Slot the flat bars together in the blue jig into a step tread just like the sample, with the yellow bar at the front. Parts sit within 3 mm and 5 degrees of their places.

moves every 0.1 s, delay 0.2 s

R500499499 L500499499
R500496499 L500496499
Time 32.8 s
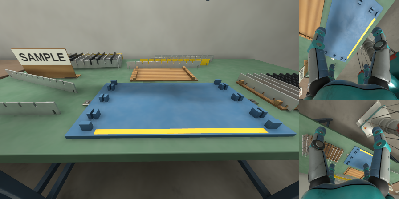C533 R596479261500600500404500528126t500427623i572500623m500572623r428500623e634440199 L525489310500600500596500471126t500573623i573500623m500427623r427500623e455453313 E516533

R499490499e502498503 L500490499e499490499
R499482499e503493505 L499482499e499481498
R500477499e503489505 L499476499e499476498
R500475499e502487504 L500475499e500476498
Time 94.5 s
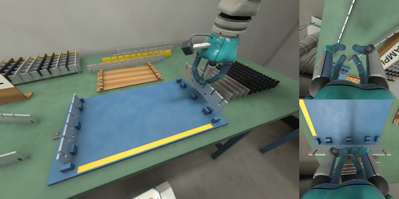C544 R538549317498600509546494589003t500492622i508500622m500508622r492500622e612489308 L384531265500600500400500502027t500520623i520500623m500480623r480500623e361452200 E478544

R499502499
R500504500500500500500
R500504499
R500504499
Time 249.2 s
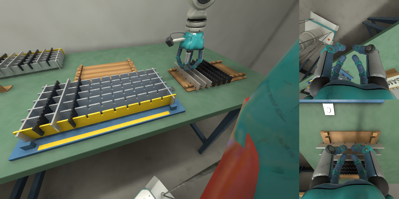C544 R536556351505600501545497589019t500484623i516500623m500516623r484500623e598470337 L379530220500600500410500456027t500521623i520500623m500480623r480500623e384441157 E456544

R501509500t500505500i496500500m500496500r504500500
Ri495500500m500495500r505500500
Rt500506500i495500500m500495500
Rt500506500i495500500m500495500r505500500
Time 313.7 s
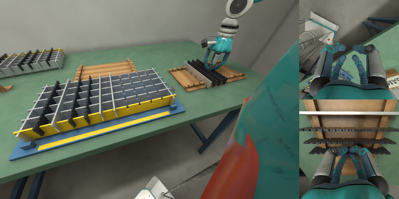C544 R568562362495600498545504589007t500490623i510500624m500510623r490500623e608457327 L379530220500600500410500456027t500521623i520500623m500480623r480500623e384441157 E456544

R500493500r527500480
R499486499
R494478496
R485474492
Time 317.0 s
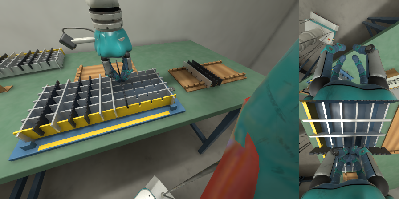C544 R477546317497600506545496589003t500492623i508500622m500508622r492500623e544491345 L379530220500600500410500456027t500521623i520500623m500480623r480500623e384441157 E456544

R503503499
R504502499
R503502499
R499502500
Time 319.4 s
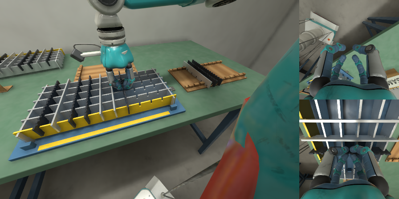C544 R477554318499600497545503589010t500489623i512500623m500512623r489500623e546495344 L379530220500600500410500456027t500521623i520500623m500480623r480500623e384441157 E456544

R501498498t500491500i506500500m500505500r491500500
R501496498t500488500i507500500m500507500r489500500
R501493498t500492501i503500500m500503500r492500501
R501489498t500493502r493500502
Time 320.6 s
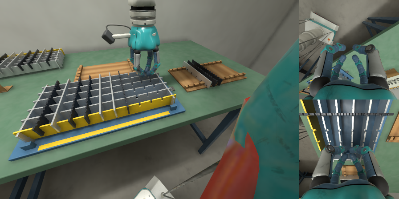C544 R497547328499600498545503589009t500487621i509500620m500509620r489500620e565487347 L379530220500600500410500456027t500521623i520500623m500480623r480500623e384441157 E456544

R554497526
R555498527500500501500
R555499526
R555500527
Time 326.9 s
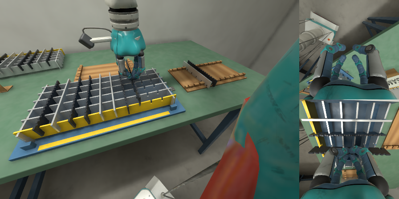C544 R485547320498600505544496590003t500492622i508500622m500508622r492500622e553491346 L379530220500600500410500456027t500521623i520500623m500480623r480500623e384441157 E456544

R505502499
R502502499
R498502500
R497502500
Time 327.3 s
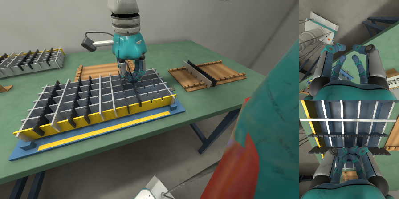C544 R485549320497600504544497590003t500492622i508500622m500508622r492500622e554492346 L379530220500600500410500456027t500521623i520500623m500480623r480500623e384441157 E456544

R501502499
R504502499
R502502499
R499502500
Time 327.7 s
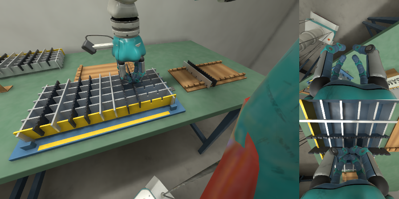C544 R485550320497600504544497590003t500492622i508500622m500508622r492500622e554493346 L379530220500600500410500456027t500521623i520500623m500480623r480500623e384441157 E456544

R498503500500500499500
R500503500499500499500
R503502499
R503502500498500500500i475499481r524499483
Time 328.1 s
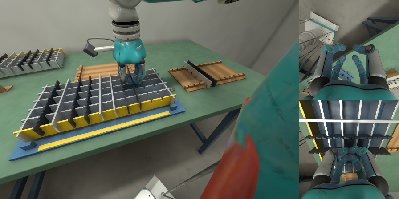C544 R485552320498600504544497590003t500492622i508500622m500508622r492500622e553494345 L379530220500600500410500456027t500521623i520500623m500480623r480500623e384441157 E456544

R501503500497500499500
R500504501496500498500
R500504501496500499500t500511494i482499489m500483489r517499490
Rt500503499i496500498m500496498r504500498
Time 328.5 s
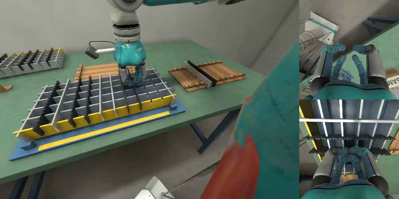C544 R485553320498600501544500590003t500492622i508500622m500508622r492500622e554494345 L379530220500600500410500456027t500521623i520500623m500480623r480500623e384441157 E456544

Rt500499500i501500500m500501500r499500500
R501499500500500499500t500498500i502500500m500502500r498500500
R501499500t500498499i502500499m500502499r498500499
hold
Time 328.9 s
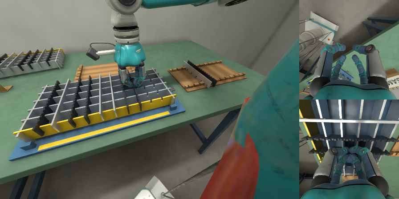C544 R485554321499600498543503590006t500490623i510500623m500510623r491500623e554495345 L379530220500600500410500456027t500521623i520500623m500480623r480500623e384441157 E456544

hold
Rt500499500
R500498499t500492501i508500501m500507501r492500501
R500496499t500490501i510500501m500508501
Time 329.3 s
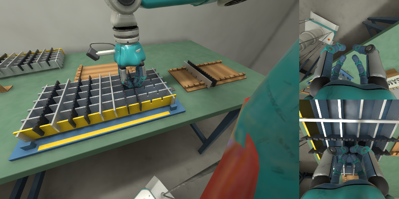C544 R485555321500600498544502590010t500489622i512500622m500511622r489500622e554495345 L379530220500600500410500456027t500521623i520500623m500480623r480500623e384441157 E456544

R501493499t500493501i504500501m500503501r496500501
R501489499t500496502m500501501
R505485503t500504499i493500498m500494498r506500498
R518485510t500512495i484500492m500484492r516500492
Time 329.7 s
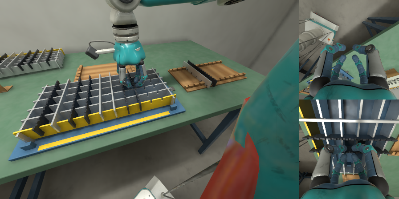C544 R485553321500600498543502590022t500481622i519500623m500517623r483500623e554494345 L379530220500600500410500456027t500521623i520500623m500480623r480500623e384441157 E456544

R532487517501500500500t500501500i499500500m500499500r501500500
R544491523501500499500t500504498i493500497m500493497r507500497
R551494527501500498500t500496503i507500504m500508504r492500504
R554496528i506500503
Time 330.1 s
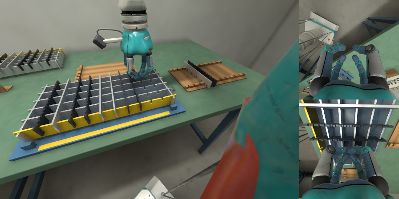C544 R492548325500600498543502590007t500488620i509500619m500508619r492500619e562489346 L379530220500600500410500456027t500521623i520500623m500480623r480500623e384441157 E456544

R554497529501501499500
R554499529501501498500
R554500529
R554501529501500499500
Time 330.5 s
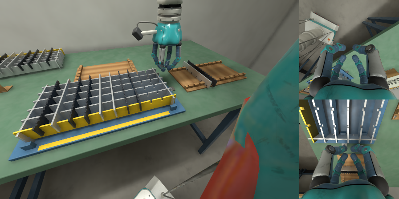C544 R514547337502600500544500590017t500484623i515500623m500515623r486500623e585478343 L379530220500600500410500456027t500521623i520500623m500480623r480500623e384441157 E456544

R550502527501500499500
R543503522501500498500
R534503518
R522504512
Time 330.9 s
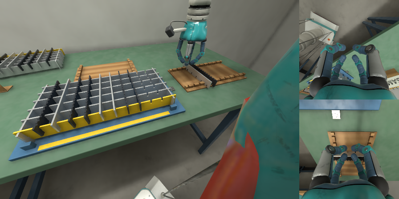C544 R537548349503600501544498590018t500484623i516500623m500516623r484500623e601465334 L379530220500600500410500456027t500521623i520500623m500480623r480500623e384441157 E456544

R513504507
R506501503
hold
hold
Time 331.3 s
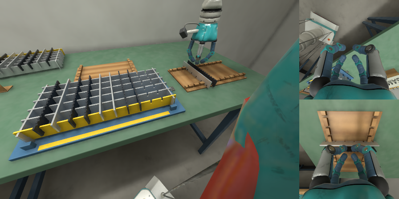C544 R547550355505600502544496590018t500484623i516500623m500516623r484500623e604461331 L379530220500600500410500456027t500521623i520500623m500480623r480500623e384441157 E456544

hold
hold
R500506500
R501514500
R502520500
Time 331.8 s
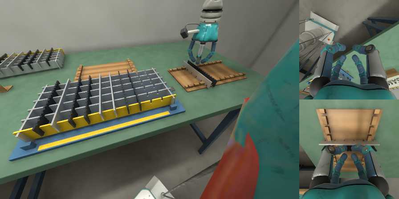C544 R548550356505600502544496590018t500484623i516500623m500516623r484500623e604460331 L379530220500600500410500456027t500521623i520500623m500480623r480500623e384441157 E456544

R502522500
R501519500
R501513499t500504500i496500500m500496500r504500500
R501506500t500505500i495500500m500495500
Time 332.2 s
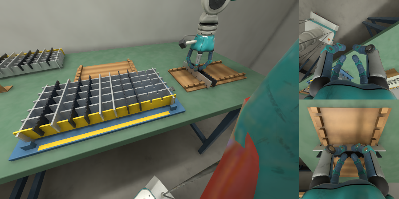C544 R548559356505600501544497590018t500484623i516500623m500516623r484500623e603466332 L379530220500600500410500456027t500521623i520500623m500480623r480500623e384441157 E456544

Rt500505500i495500500m500495500r505500500
Rt500505500i495500500m500494500r505500500
Rt500505500i495500500m500494500r505500500
Rt500500499i494500500m500499500r501500500
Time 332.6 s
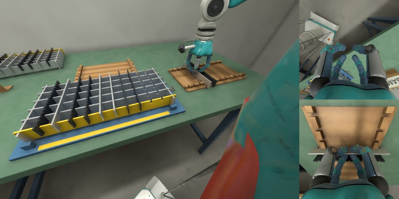C544 R548562356505600502544496590010t500489623i512500623m500512624r488500623e603468333 L379530220500600500410500456027t500521623i520500623m500480623r480500623e384441157 E456544

Rt500504498i494500497m500493497r506500497
Rt500512493i484500490m500482489r517500490
Rt500519488i475500481m500473480r526500481
Rt500519487i473500479m500471478r528500479
R500498499i474500480m500473479r526500480
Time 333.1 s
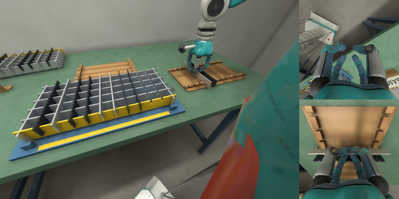C544 R548562356505600502544496590005t500491623i509500623m500510624r490500623e603468333 L379530220500600500410500456027t500521623i520500623m500480623r480500623e384441157 E456544

R500492499
R499486499
R492479495
R482475489
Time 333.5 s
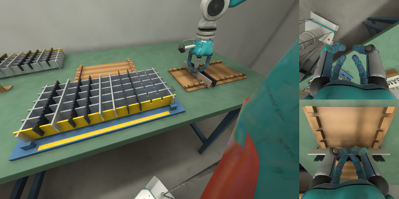C544 R548561356505600502544496590003t500492622i508500623m500508623r492500622e603468333 L379530220500600500410500456027t500521623i520500623m500480623r480500623e384441157 E456544

R469475482501501501500
R458479475501501502500e483508512
R452482471501500502500
R450483470502500502500
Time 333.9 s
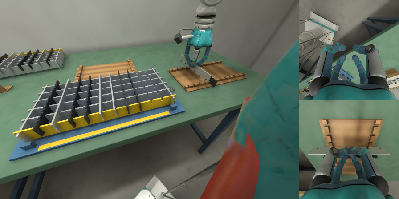C544 R541552351504600502545496589003t500492622i508500623m500508623r492500622e602466334 L379530220500600500410500456027t500521623i520500623m500480623r480500623e384441157 E456544

R450485470502500502500
R449487470501500502500
R450490470501500502500
R452493471501500502500
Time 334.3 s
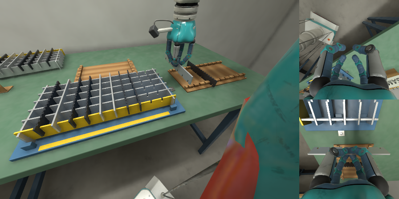C544 R520545339501600505545495589003t500492622i508500623m500508623r492500622e590474341 L379531220500600500410500456027t500521623i520500623m500480623r480500623e384441157 E456544

R459497474501500502500
R467501479501500502500
R479505486
R489508492
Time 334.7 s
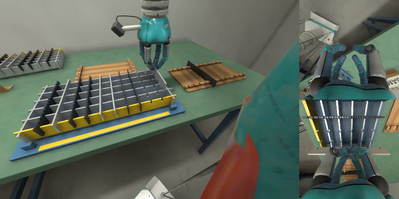C544 R499542327499600506545495589003t500492622i508500623m500508623r492500622e569485346 L379531220500600500410500456027t500521623i520500623m500480623r480500623e384441157 E456544

R496505497500500501500
hold
hold
R500499499
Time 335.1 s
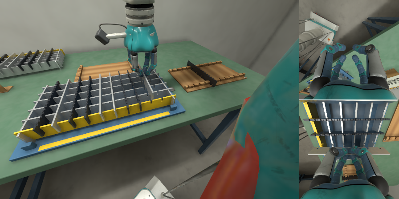C544 R493545323498600506545495589003t500492622i508500623m500508623r492500622e562490346 L379531220500600500410500456027t500521623i520500623m500480623r480500623e384441157 E456544

R500501500
R500503500
R500504500500499500500
R499504500
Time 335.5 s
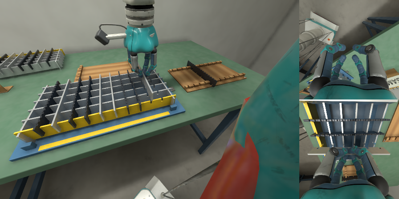C544 R493546323498600506545495589003t500492622i508500623m500508623r492500622e562490346 L379531220500600500410500456027t500521623i520500623m500480623r480500623e384441157 E456544

R499504500
R501504500
R504503499
R504502499
